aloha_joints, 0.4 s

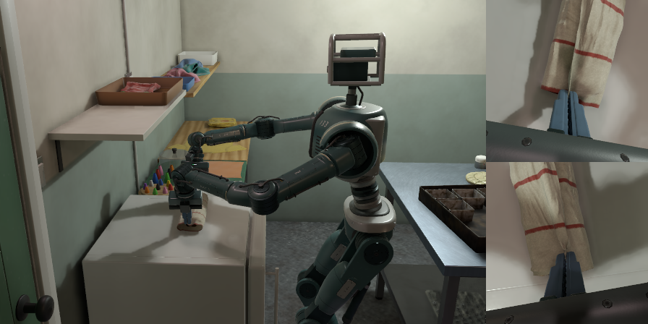R joints 77 13 -79 45 -87 76 109, 618 -69 52, 1 35 -94, 99 14 6, 2. L joints 66 32 -63 67 82 -82 -53, 584 184 46, 5 -33 -94, -99 -15 0, 2. Torso joints 406. Base. Camera 203 1672 773, 12 -94 -32, -99 -12 0
[1.151, 0.564, -1.093, 1.161, 1.429, -1.437, -0.933, 0.02, 1.349, 0.226, -1.373, 0.781, -1.518, 1.332, 1.909, 0.02, 0.406, 0.000, 0.000, 0.000]

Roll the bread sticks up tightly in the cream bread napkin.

[1.164, 0.536, -1.094, 1.100, 1.427, -1.436, -0.964, 0.16, 1.343, 0.224, -1.371, 0.771, -1.530, 1.292, 1.905, 0.16, 0.406, 0.000, 0.000, 0.000]
